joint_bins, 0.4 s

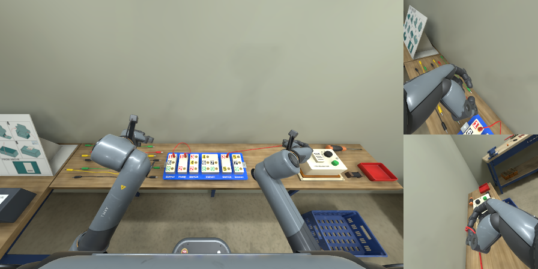R joints -15 21 -15 128 -43 -84 150, 481 -373 190, 90 -17 -41, -26 -95 -17, 0, tips 16 36 107, 24 49 108, 6 44 70, -13 41 62. L joints -6 24 -20 143 -12 -91 107, 487 221 214, 58 -42 -70, -45 -88 16, 9, tips 17 -28 107, 26 -64 109, 6 -44 75, -13 -40 67. Torso joints 722. Base. Head 0 48. Camera 130 1 625, 67 0 -74, 0 -100 0

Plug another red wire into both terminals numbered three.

110 162 137 131 156 154 80 0 128 128 128 128 128 128 128 128 128 128 128 128 128 128 128 128 128 128 128 25 128 128 128 128 128 128 128 128 128 128 128 128 128 128 128 128 128 128
